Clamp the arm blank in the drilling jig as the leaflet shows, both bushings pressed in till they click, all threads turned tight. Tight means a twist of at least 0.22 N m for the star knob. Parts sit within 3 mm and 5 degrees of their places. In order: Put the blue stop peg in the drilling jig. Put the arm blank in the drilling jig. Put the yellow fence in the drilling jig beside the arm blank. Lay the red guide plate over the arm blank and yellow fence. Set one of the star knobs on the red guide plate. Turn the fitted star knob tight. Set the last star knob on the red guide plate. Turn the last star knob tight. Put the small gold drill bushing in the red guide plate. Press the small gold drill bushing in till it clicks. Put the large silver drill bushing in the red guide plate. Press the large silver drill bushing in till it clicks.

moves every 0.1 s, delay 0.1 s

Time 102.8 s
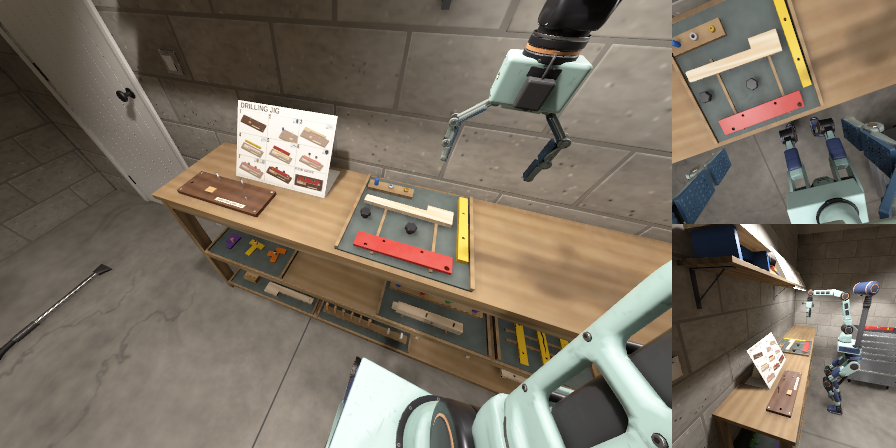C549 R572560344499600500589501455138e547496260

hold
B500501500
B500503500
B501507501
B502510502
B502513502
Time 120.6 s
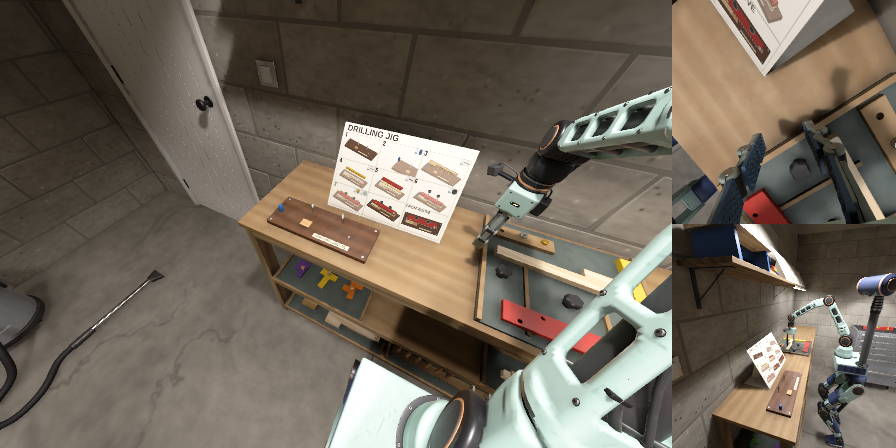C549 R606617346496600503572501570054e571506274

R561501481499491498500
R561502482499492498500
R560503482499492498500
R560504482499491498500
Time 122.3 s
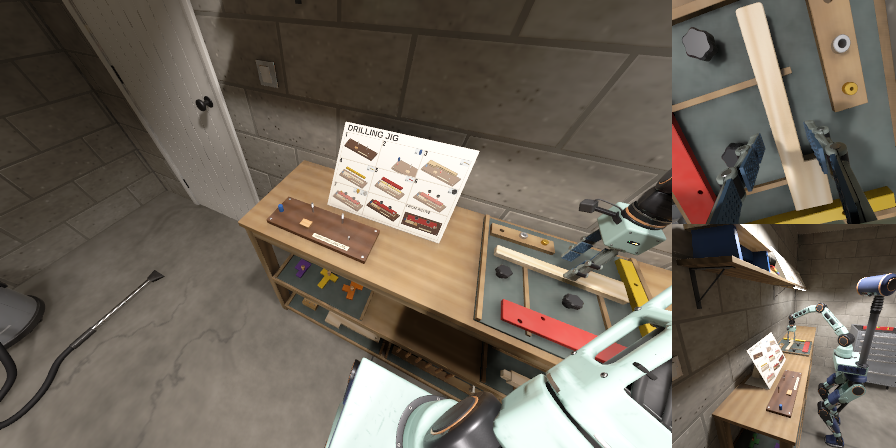C549 R660627329500600501550499587057e599524274

R500521501
R500517500500500500467
R500508500
hold
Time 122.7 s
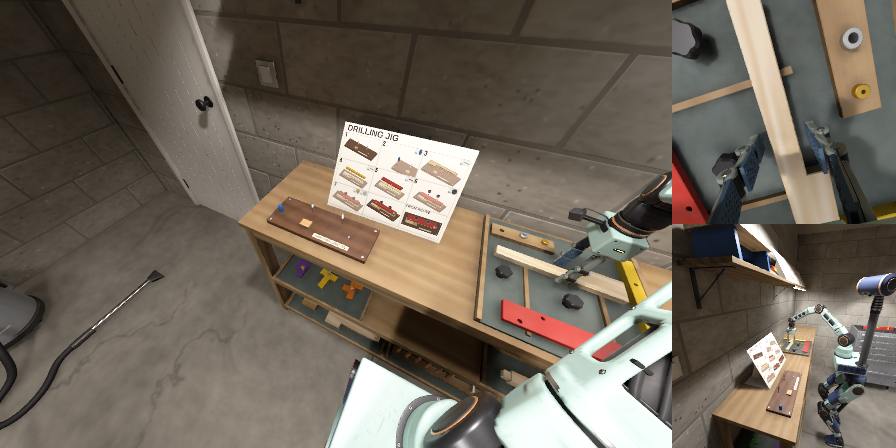C549 R660635330500600501550500587057e601527276

R500500500
hold
hold
hold
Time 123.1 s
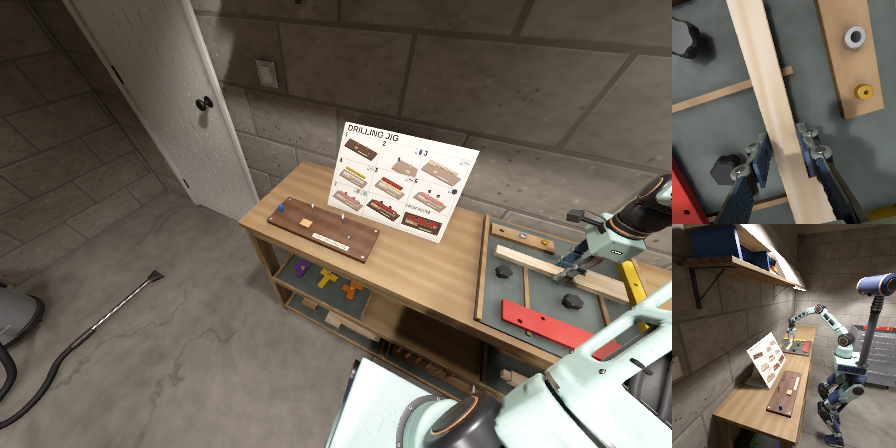C549 R660636330500600501550499587034e601527276

hold
R500486500
R497472498
R484465491
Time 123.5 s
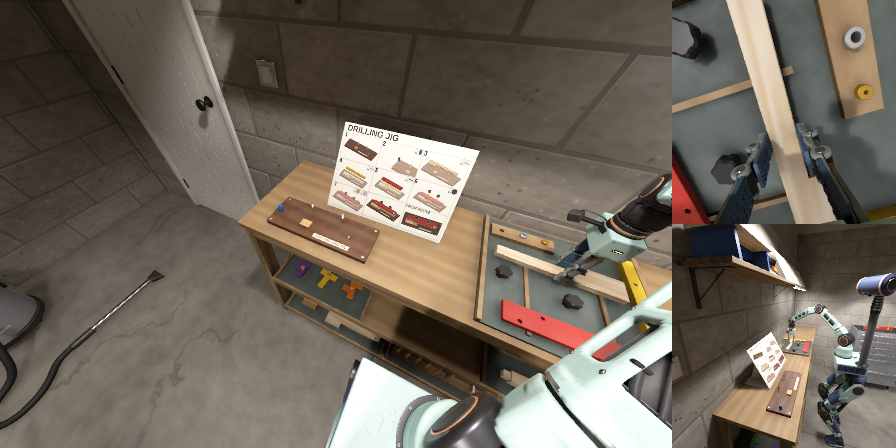C549 R660634329500600501550500587034e601527275

R468469482
R456476476499500500500
R448483472
R445487470
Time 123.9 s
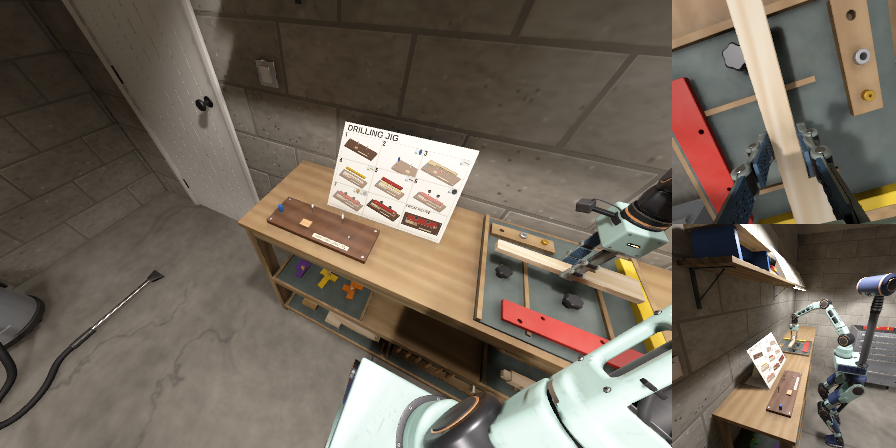C549 R648621323501600501550499586034e589513268

R445487470
R443488474499504501500
R442489480499508501500
R440491488499514501500
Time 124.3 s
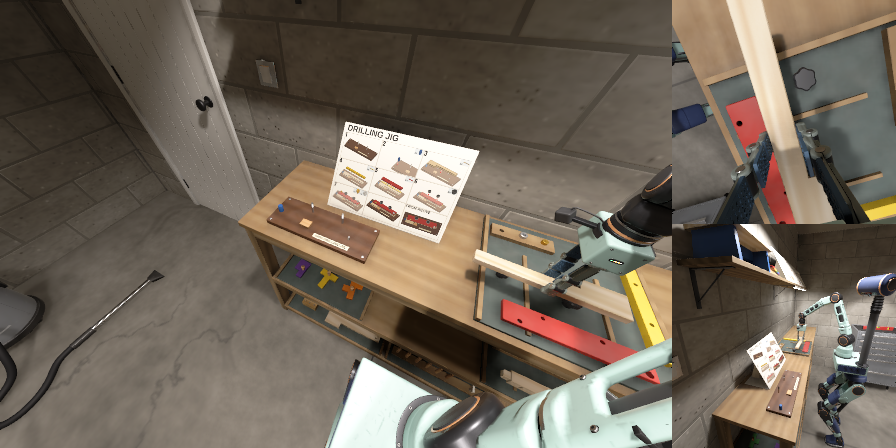C549 R623615310501600501552499585034e569500257

R438491496500520501500
R439493505500525501500
R442494512500529501500
R446496517500530501500
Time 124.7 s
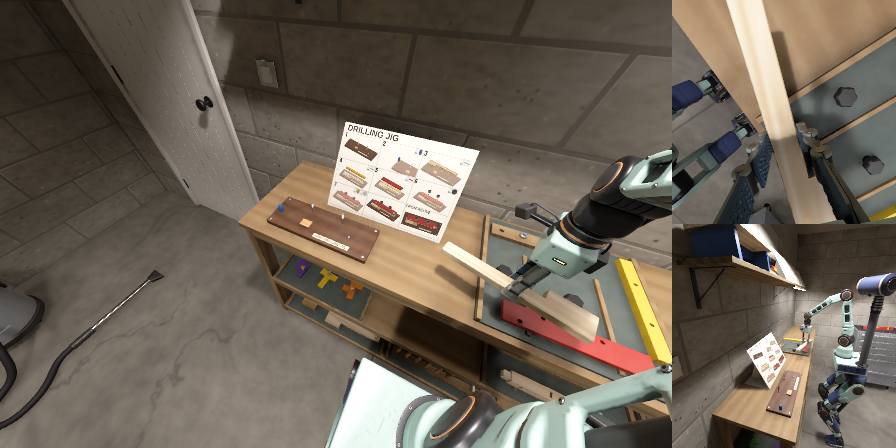C549 R597611308502600501575498567034e550495249

R449497520500531501500
R455498523501531501500
R458498525501531501500
R460498526501531501500
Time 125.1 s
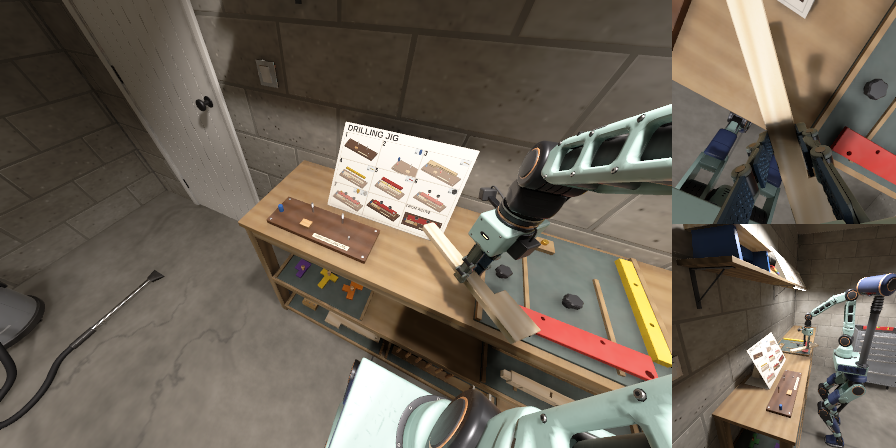C549 R574610316502600500597498525034e544494247

R461499527501531501500
R462500527501531501500
R464500527501530500500
R464500528501531500500
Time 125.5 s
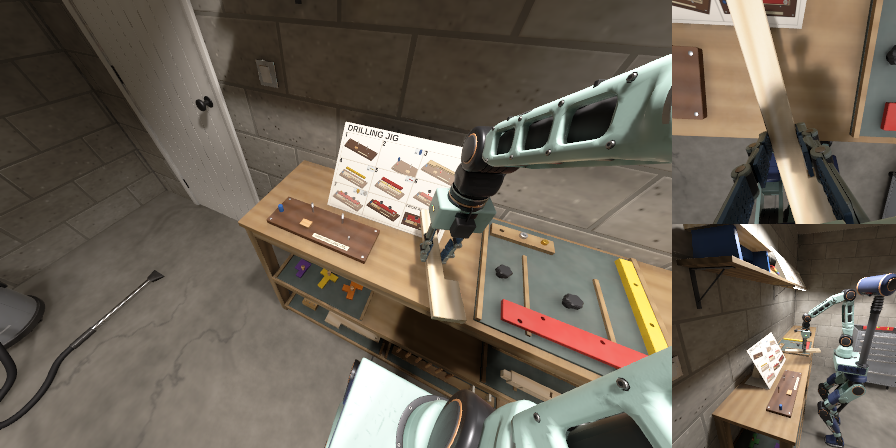C549 R557610328501600500597499477034e546495252

R464500528501531501500
R462500528501531501500
R462501528501531500500
R462502528501531500500
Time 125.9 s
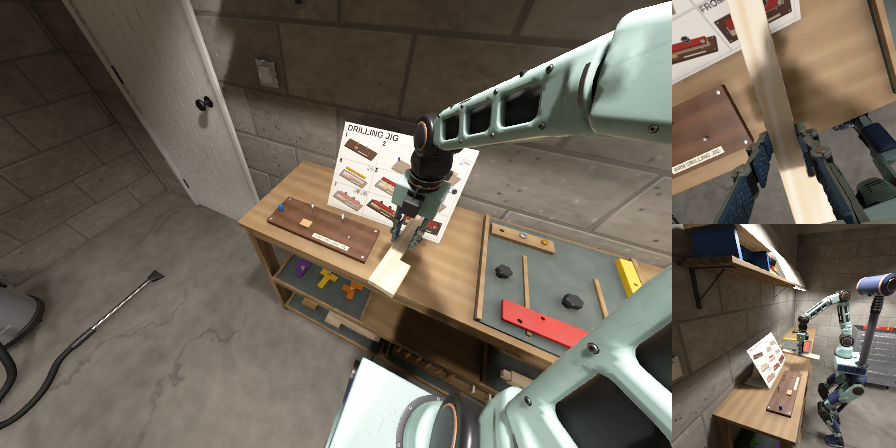C549 R541610340501600499576499435034e549497263

R461503529501532501500
R461503530501532501500
R461504531501531500500
R460506531501531500500
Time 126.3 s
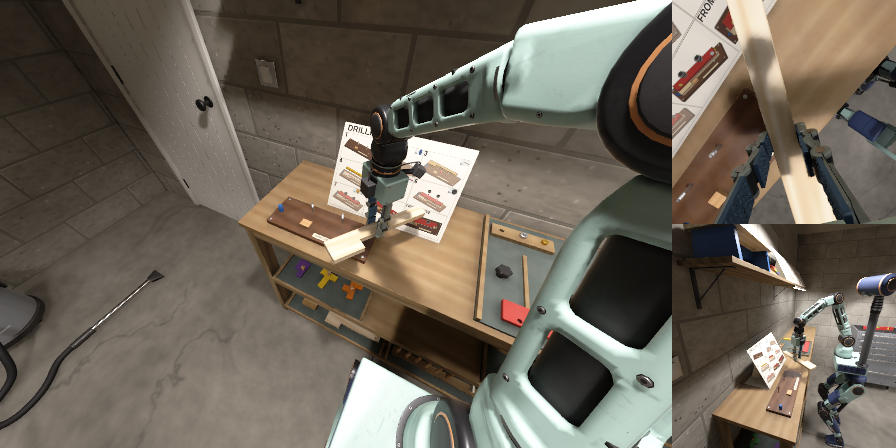C549 R524611353501600499538499407034e546502278

R458508532501531500500e484520534
R455512534501531500500
R454516536501530501500
R455518535502528501500
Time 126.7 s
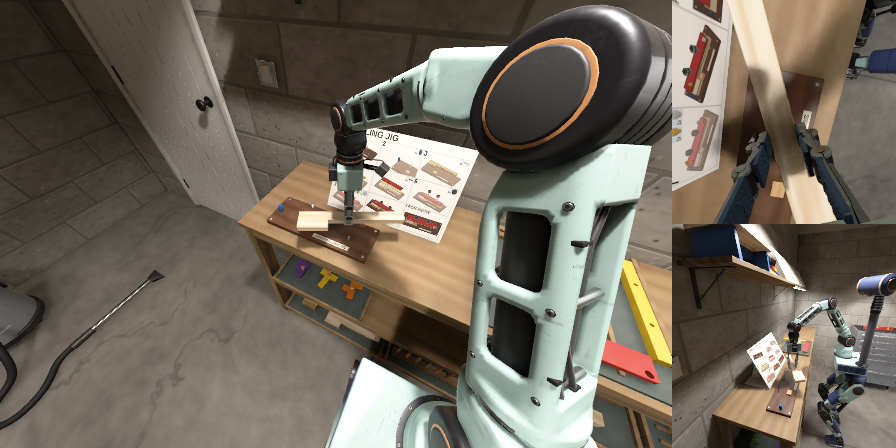C549 R505615367502600498491498400034e538512294

R460520532502526501500
R473523521502517501500
R488526510501507501500
R498519503501502501500
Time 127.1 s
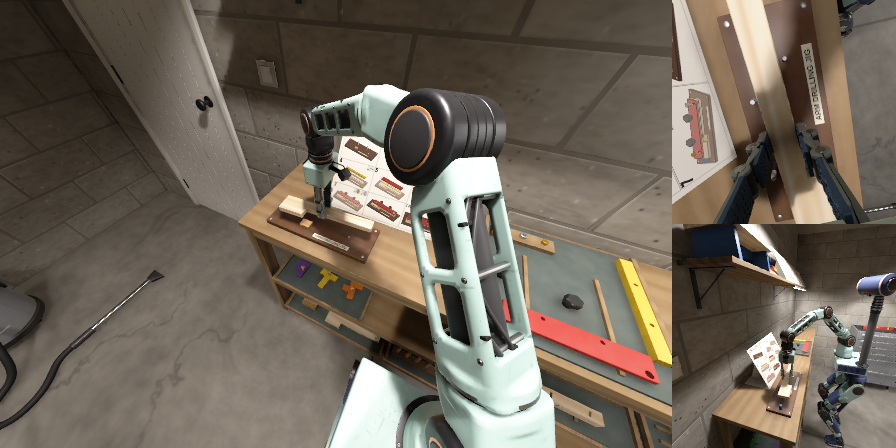C549 R489624380501600498456499410034e526526307

R500510501
R501504500
hold
hold
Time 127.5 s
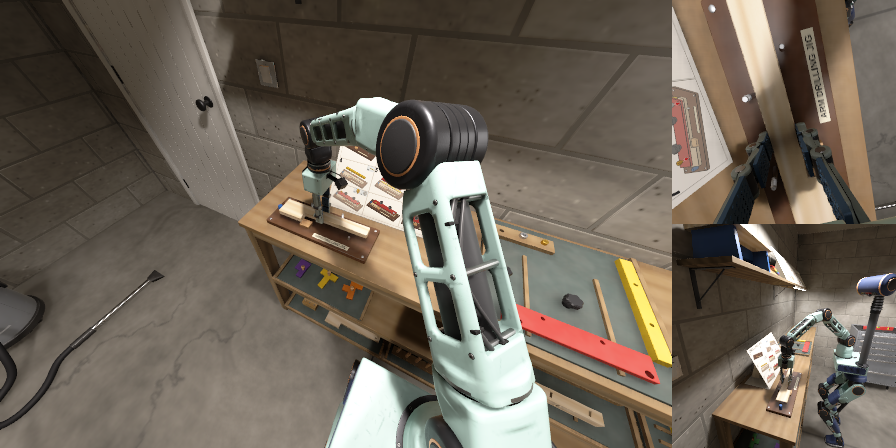C549 R488631381500600499455499411034e525528309

hold
R499500500
R498501500
R496502501500501500500
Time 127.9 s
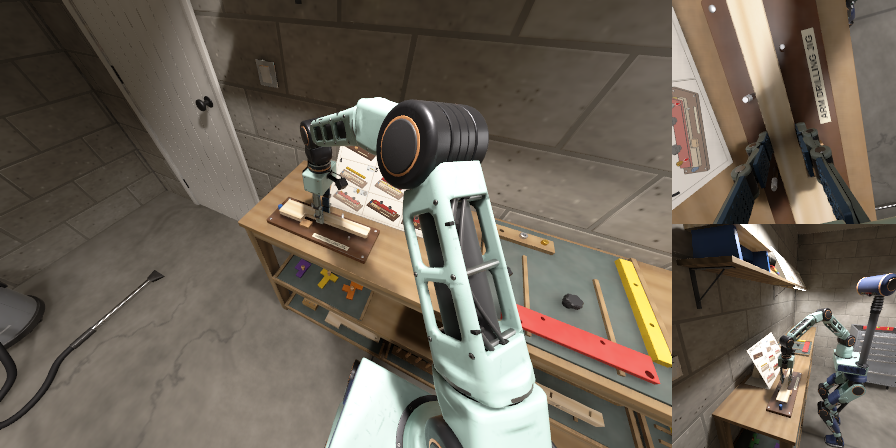C549 R488631381500600499455499411034e525528309

R495502501
R495502501
R497503501
R499505501
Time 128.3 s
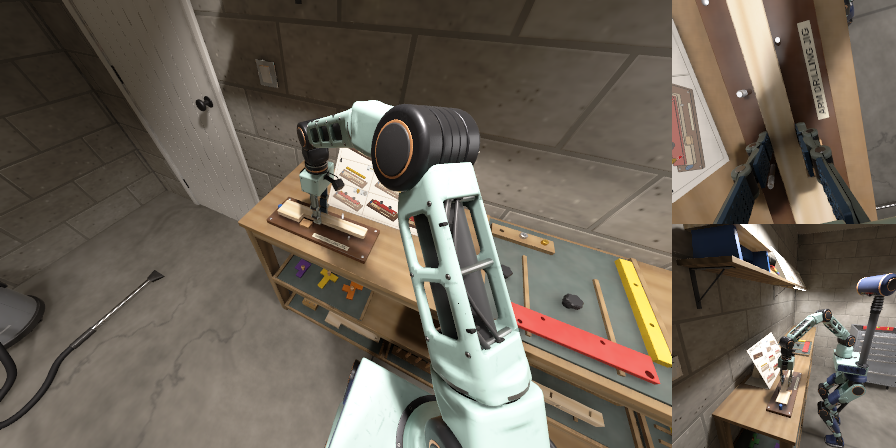C549 R486632381500600499454499411034e524529309

R500505500
R500505500
R500505499
R499504499
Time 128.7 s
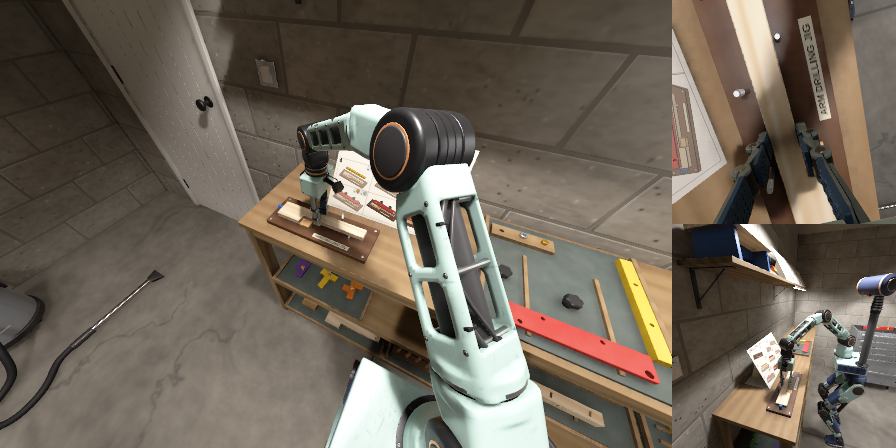C549 R486634381500600499454499411034e523531310

R499503498
R499502498
R499503499
hold
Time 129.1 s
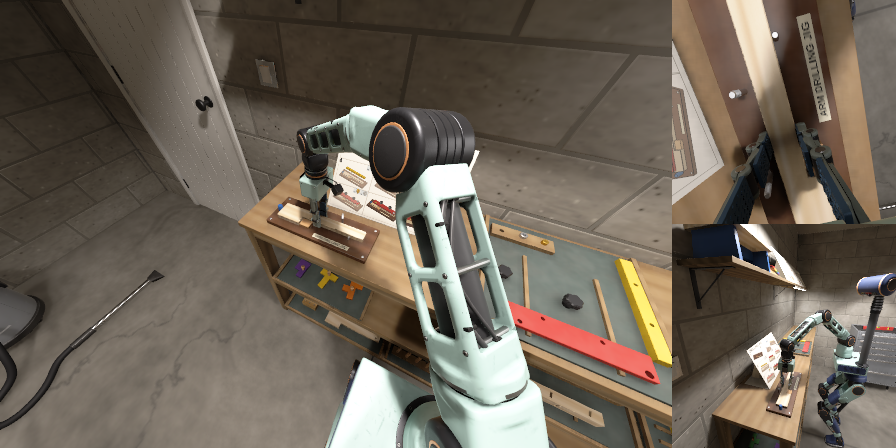C549 R485635381500600499454499411034e523530310

hold
R500500500500500500500
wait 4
R500500500500500500512
hold
hold
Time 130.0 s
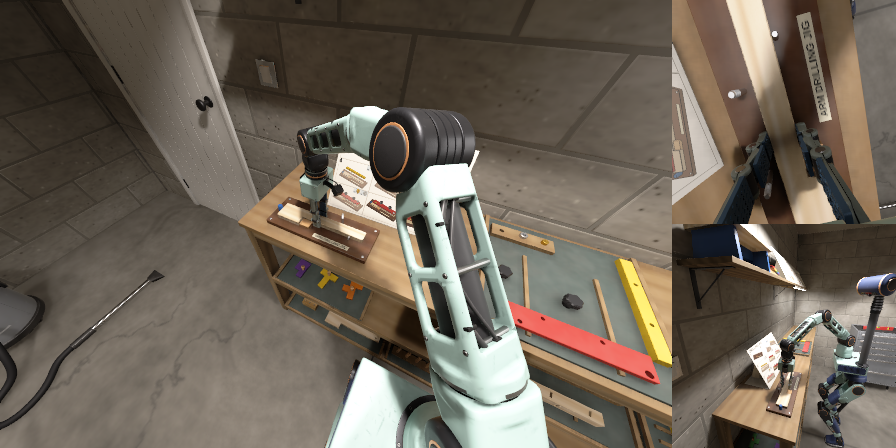C549 R485636381500600499454499411035e523531310

hold
hold
hold
R500487500
R502474497500501500500
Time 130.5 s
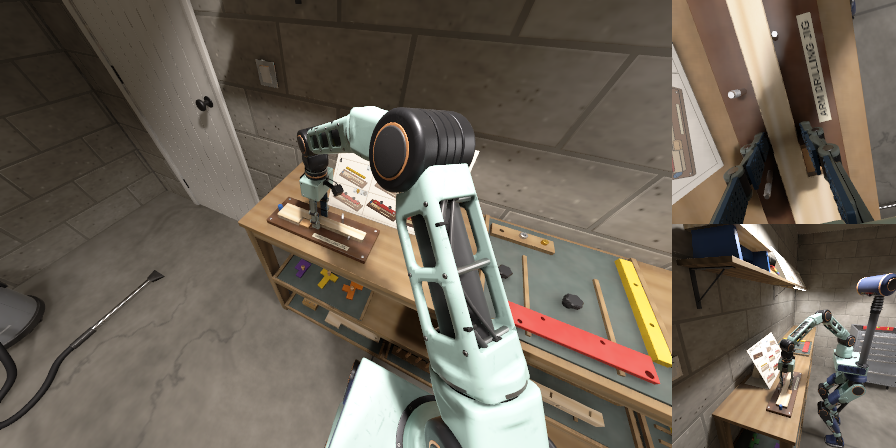C549 R485636381500600499454499411046e523531310

R513469486500504500500
R526472474499507500500
R537479465499509500500
R543488460500511499500
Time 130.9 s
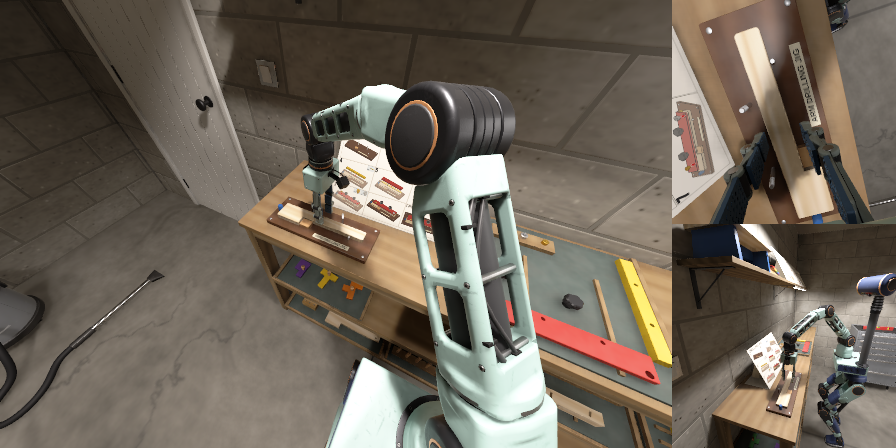C549 R491624375500600499449499414046e527521302

R547493458500512499500
R549494461499512500500
R553495466499513500500
R555495470499513500500
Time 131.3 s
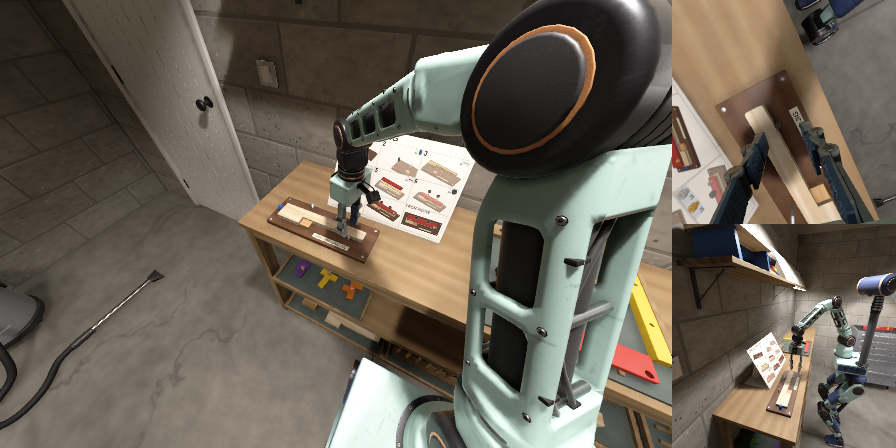C549 R511620358500600500435500424046e536506285

R557496475499512500500
R559497479499512500500
R560498481498512499500
R560498483499512499503
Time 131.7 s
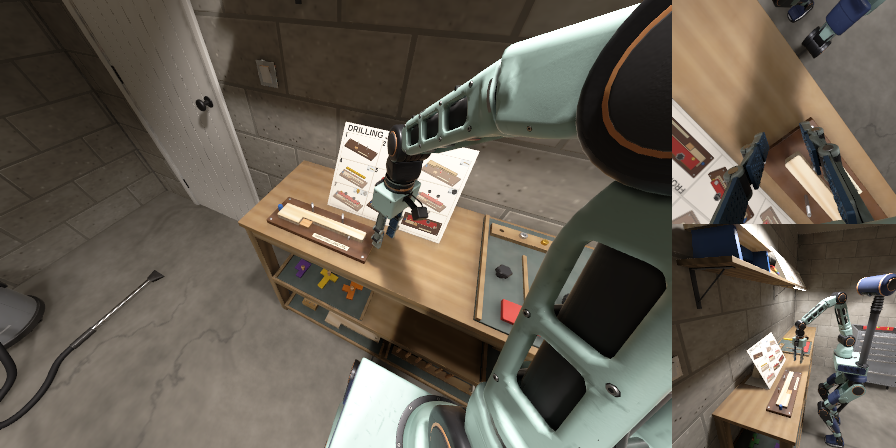C549 R536618346499600500421499438046e543500272

R560499484499512499500
R560498486499512499500
R562499487499512499500
R562499489500512499500e517501499
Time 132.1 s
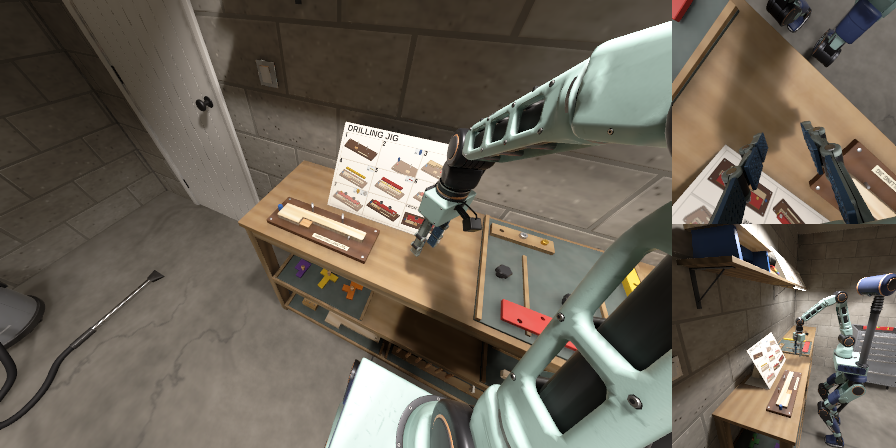C549 R563617339499600499411499454049e548498267

R561499489500512500500
R560500490500512500500
R560500491500512499500
R561500491500512499500
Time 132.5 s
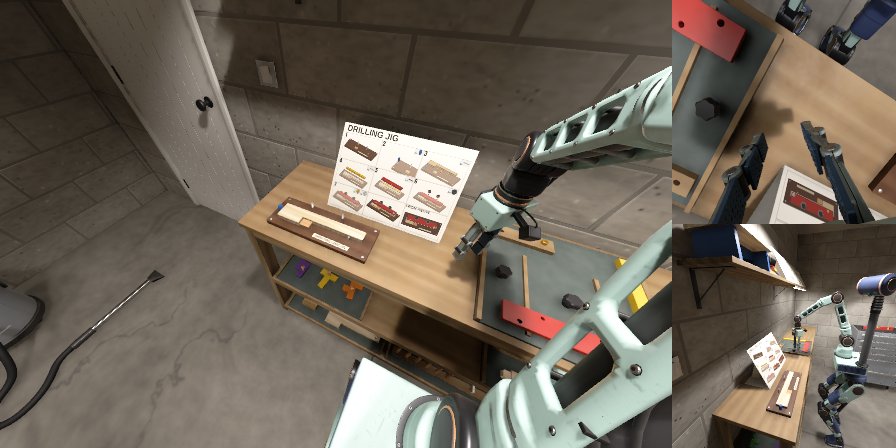C549 R590617334499600500404499471049e556500268

R561499490500512499500
R562500489500512499500
R561500489500512499500
R561500489500512499503
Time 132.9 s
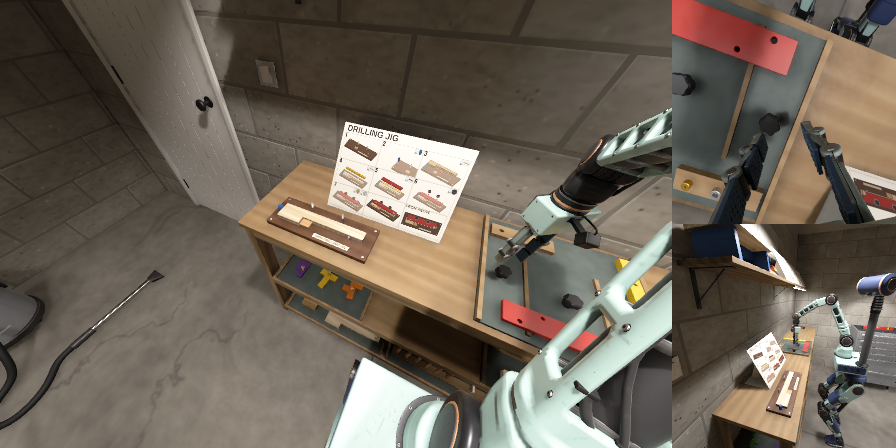C549 R617617329499600500401499489049e566504273

R562500489500512499500
R563501488500512499500
R561501488500512499500e534521506
R560501487500512498500
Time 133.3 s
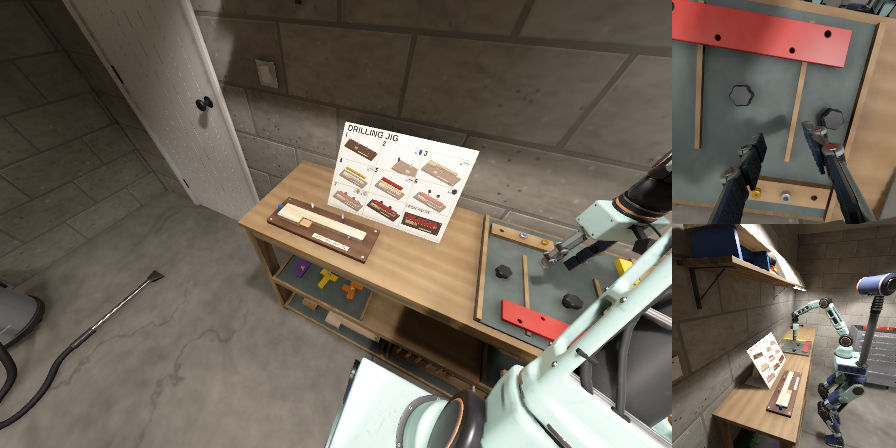C549 R645617324499600499400499508052e579512278

R561502485501512499500
R561503484501512499500
R560504482500512499500
R557504482500512499500
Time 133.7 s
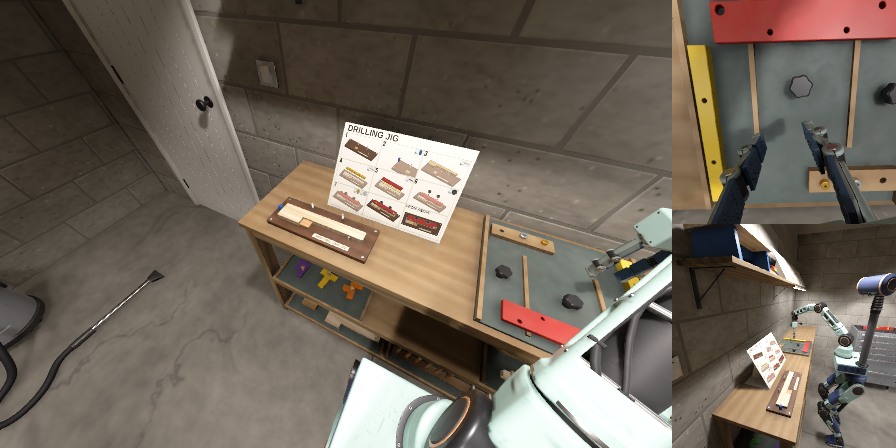C549 R672618317499600500403499526052e596525280

R551504484500511498500
R543504487500509498500
R536506489500507499500
R525515492501505499500
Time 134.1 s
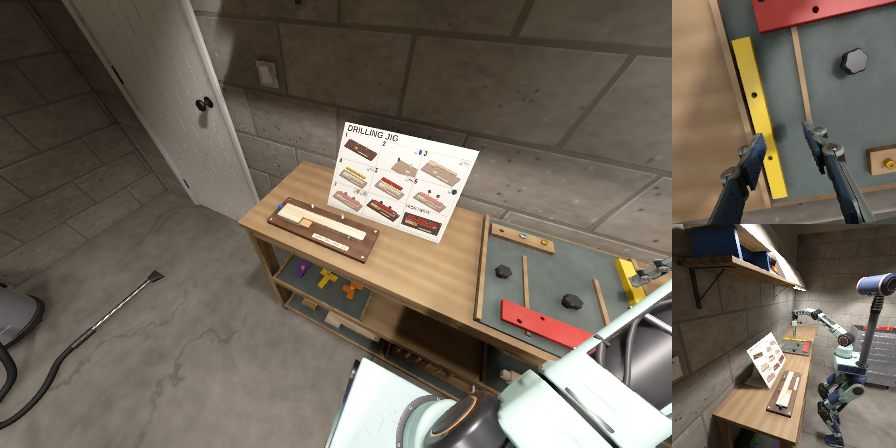C549 R694619310500600499409500541052e612544278

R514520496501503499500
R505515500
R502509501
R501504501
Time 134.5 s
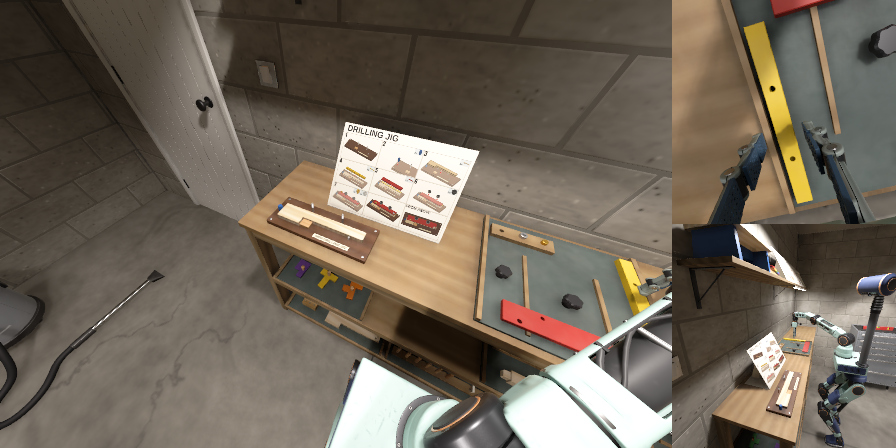C549 R701626307500600500411500546052e619556276

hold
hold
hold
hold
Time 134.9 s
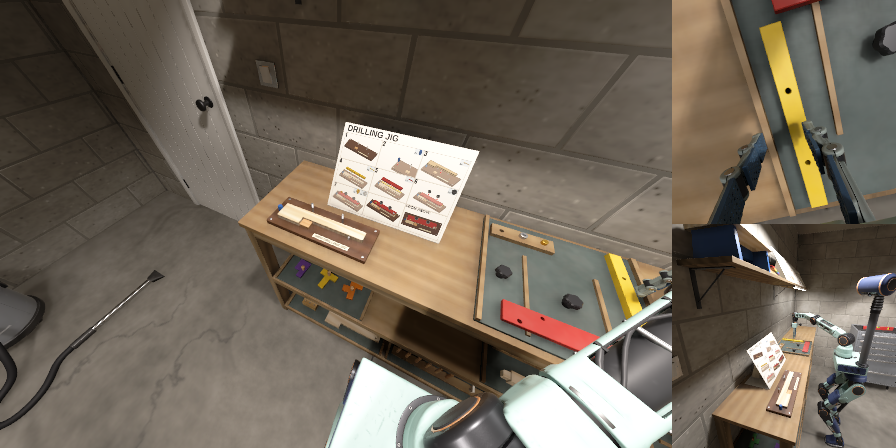C549 R701627308500600500411500546052e619556276

hold
R490496511500499500500
R481492523
R478492527500498500500
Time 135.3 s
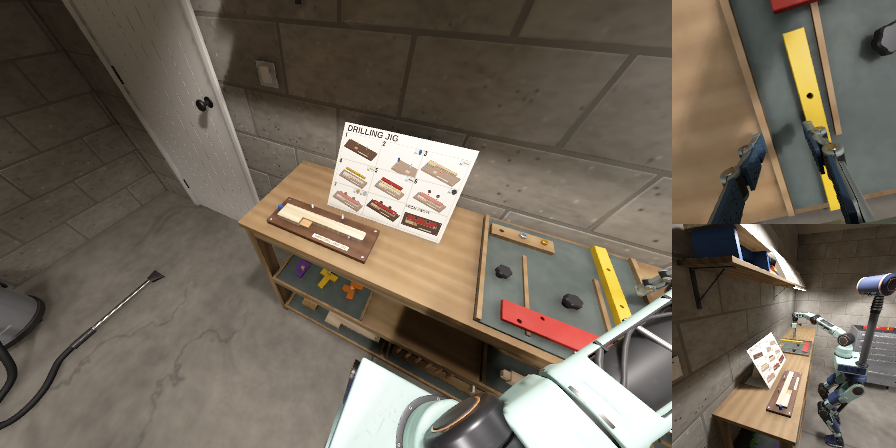C548 R699627309500600500411500545052e617554278

R481496522
R489502513500499500500
R496506504
R500506500
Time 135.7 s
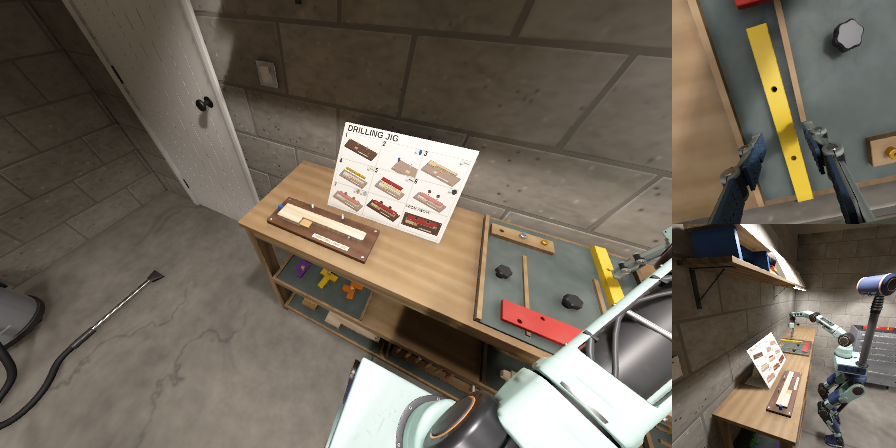C549 R692625319500600500410500543052e612548283

hold
hold
hold
R500513500
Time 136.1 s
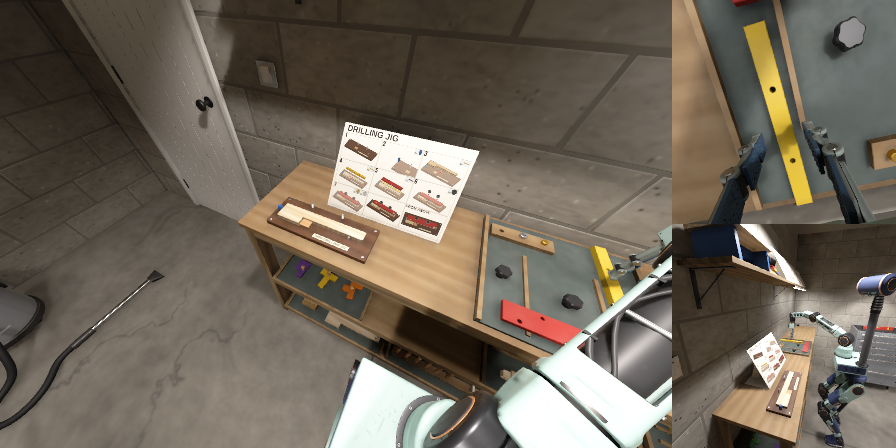C549 R692626319500600500410500543052e612548283

R500525501
R500526501
R500518500499500500466
R500509500
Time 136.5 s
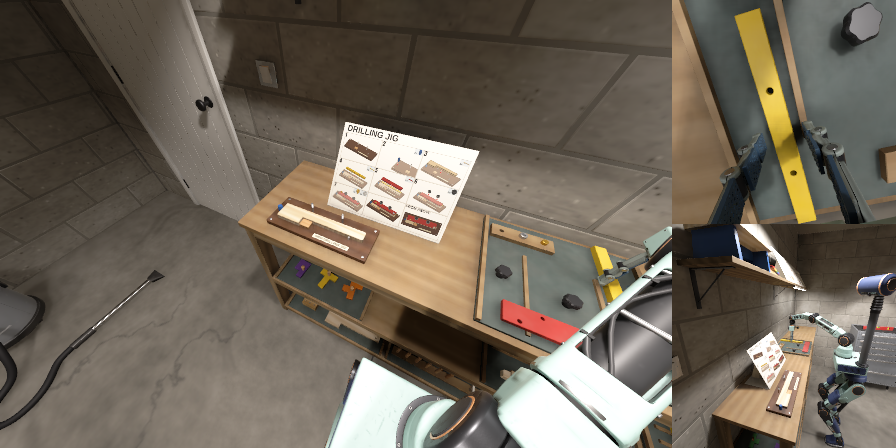C549 R692635319500600500410500543052e612550284

R500503500500500500500
hold
hold
hold
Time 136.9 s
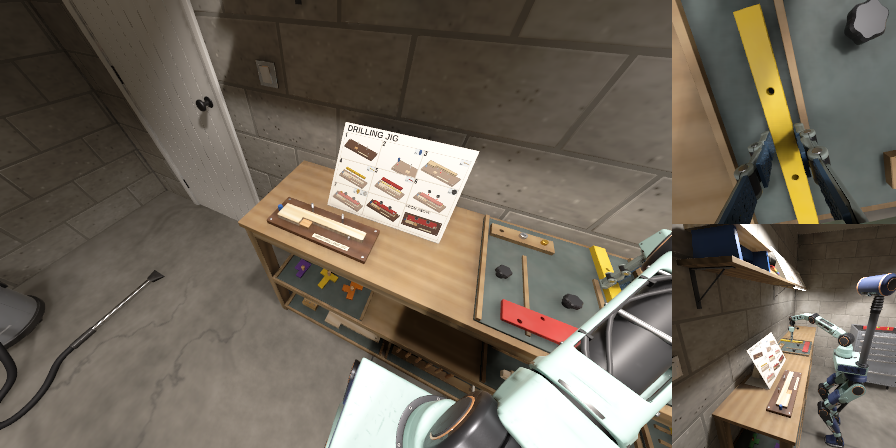C549 R692637319500600499410500543029e613552284

hold
hold
R500485500
R497471499
R482465494500497500500
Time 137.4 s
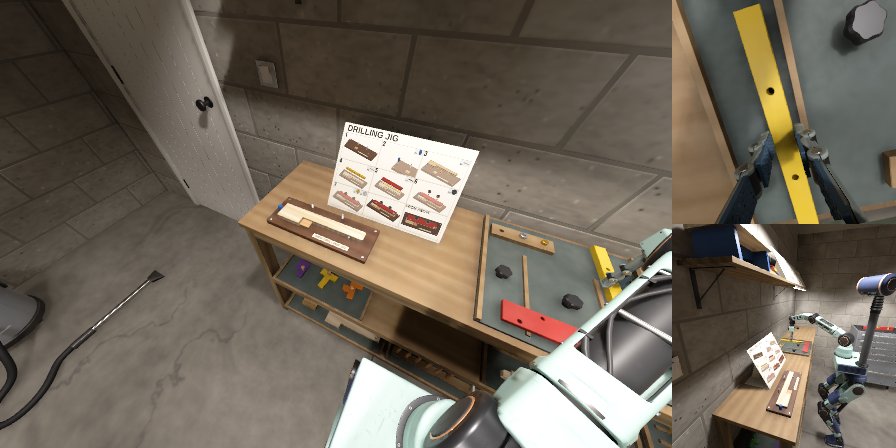C549 R691635319500600499410500543029e612551284

R464470488500494500500
R449476483500492500500e458436486
R441485480500491501500e456442482
R439490480499491501500e456451481
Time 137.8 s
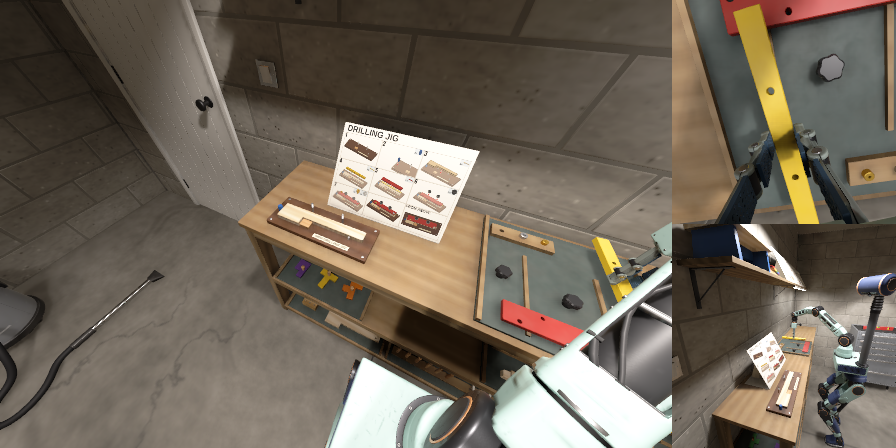C549 R678622314501600500407501536029e599528280

R439490482499491501500
R437490487499489502500
R436491494499488502500
R437492502499488501500
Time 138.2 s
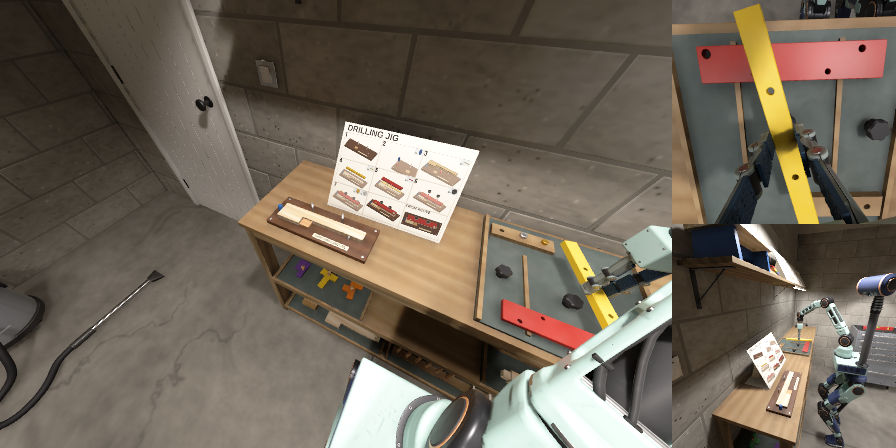C549 R651617307501600501402501522029e579508271

R438493508499488501500
R439494514499488502500
R439495520499487502500
R440496524499486501500
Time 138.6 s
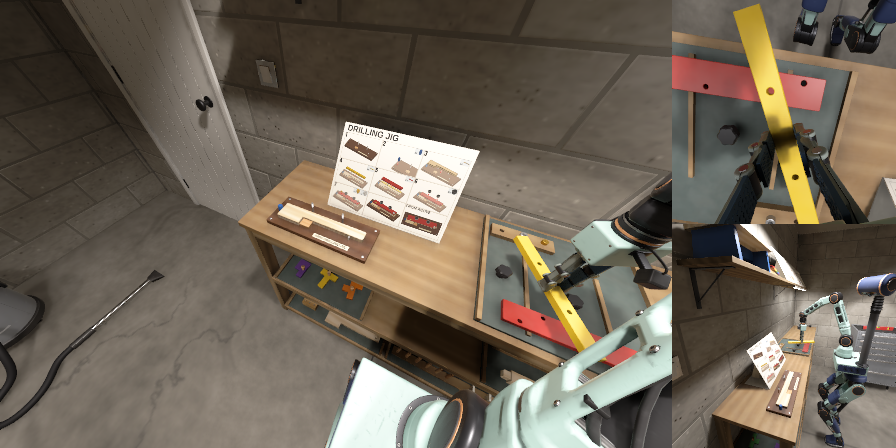C549 R623614310501600500400501503029e562500263

R442496527500487501500
R443497530500487501500
R445497532500487501500
R445497535500486501500
